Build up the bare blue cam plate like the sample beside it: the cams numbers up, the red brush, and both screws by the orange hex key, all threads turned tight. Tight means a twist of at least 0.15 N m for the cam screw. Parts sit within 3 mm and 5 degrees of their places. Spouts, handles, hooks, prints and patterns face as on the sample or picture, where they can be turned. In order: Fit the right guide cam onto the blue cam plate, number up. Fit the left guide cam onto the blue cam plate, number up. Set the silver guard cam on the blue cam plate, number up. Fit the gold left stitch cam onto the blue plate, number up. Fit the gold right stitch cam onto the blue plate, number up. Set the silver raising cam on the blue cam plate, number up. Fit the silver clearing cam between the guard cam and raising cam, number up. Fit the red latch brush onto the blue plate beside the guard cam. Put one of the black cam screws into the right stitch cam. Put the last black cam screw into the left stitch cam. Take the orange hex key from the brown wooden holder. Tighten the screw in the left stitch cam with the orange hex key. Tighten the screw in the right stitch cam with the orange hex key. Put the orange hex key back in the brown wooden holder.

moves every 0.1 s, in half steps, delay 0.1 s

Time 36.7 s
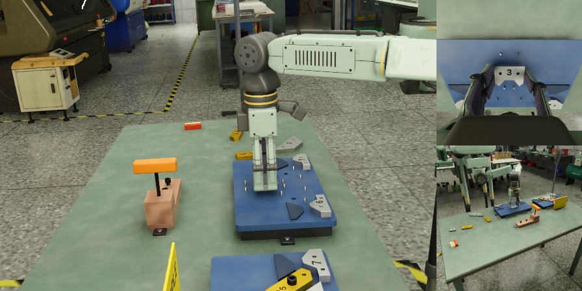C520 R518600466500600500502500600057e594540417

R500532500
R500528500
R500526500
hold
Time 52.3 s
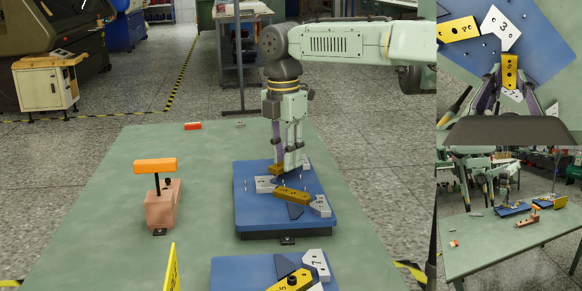C520 R531597480500600500438500578028e597535418

R502514501
R500516500
R500510500
hold
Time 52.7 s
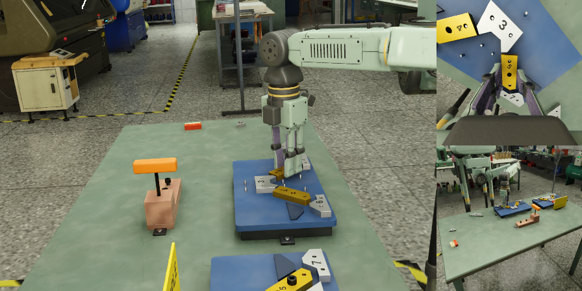C520 R531600480500600500438500578028e596537417

hold
R500504500500500500510
R500502500500500500506
hold
hold
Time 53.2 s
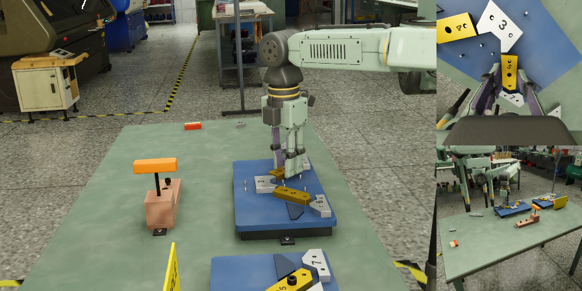C520 R531601480500600500438500578034e596537417

hold
hold
hold
R500488500
R498476501499502502500
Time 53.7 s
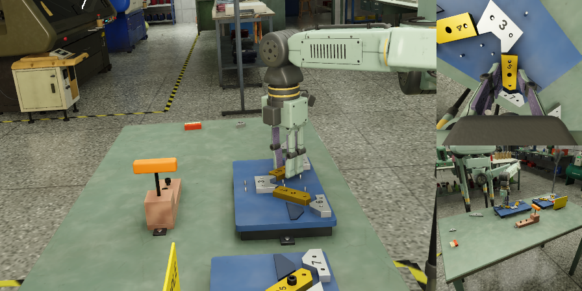C520 R532600480500600500438500578034e596537417

R484474506499514502500
R469478514499532504532
R465480538497554510500e458498511
R473484561494572515500e451498513
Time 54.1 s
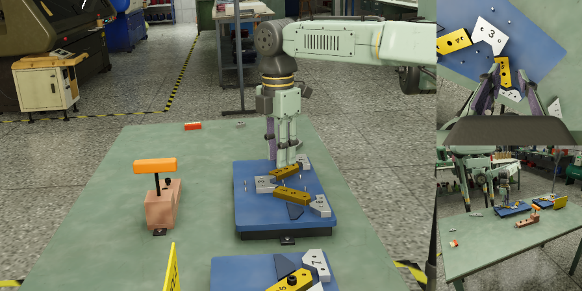C520 R527595483497600500452499588037e593536418

R484488574491584516500e446502516
R491492578492592514500e446508516
R500496575492594508500e443514519
R507498572491598502500e439514525
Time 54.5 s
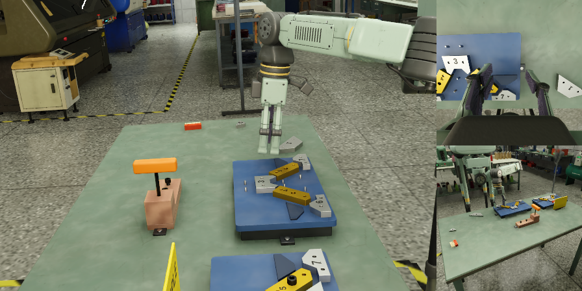C520 R524593499486599499515503599066e582536422

R510500569490596499500e441512525
R512502570490596497500e438512530
R514502568490596499500e439514533
R519504567490596499500e440514537
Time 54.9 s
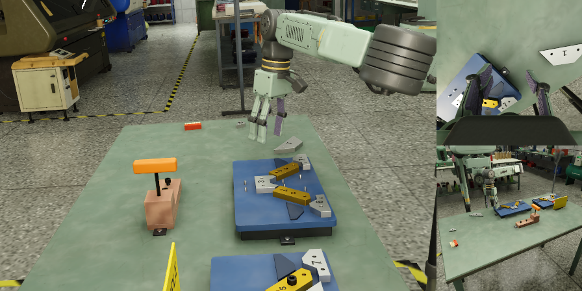C520 R526593514487599501576509564066e568539428

R523506568490598497500e438514543
R526508570491596493500e437514549
R535510570492594490500e435518557
R542514568491588487500e435516561
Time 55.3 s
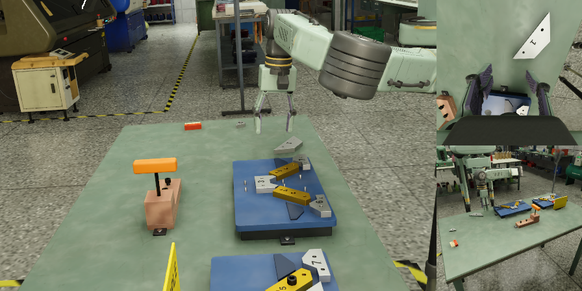C520 R532594529491600502600509496066e554541437

R549520557493576488500e445518557
R548522542496558491500e462518541
R539518525499536496500e479512525
R526512509501516498500
